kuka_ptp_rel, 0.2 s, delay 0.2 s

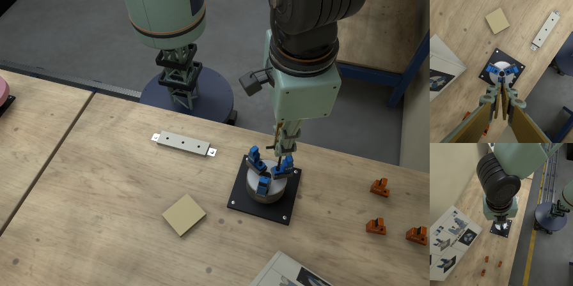R joints 50 42 95 0 43 106, 564 -627 200, 0 0 -100, -41 91 0, 4. Torso joints 220. Camera 582 -992 778, -22 48 -85, 95 32 -6

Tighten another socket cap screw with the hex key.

PTP_REL {A1 0.01, A2 0.08, A3 -0.08, A4 0.07, A5 0.05, A6 -17.79}
GRIP(0.0)
